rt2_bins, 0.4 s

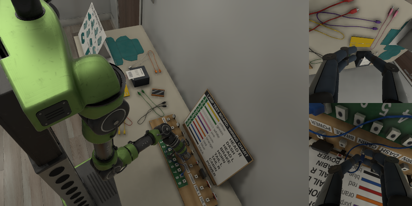R 472 -309 54, 39 -24 -89, -9 95 -30, 5, tips 0 -8 146, 12 17 146, -12 11 145. L 340 257 167, 40 27 -88, 6 95 32, 18, tips 0 18 145, 12 -17 146, -12 -17 146. Base. Camera -46 -580 1252, 39 44 -81, 81 -59 7

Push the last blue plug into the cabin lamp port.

0 127 128 123 128 128 128 255 128 128 128 128 128 128 128 128 128 128 128 128 128 128 128 219 128 128 128 128 128 128 128 128 128 128 128 128
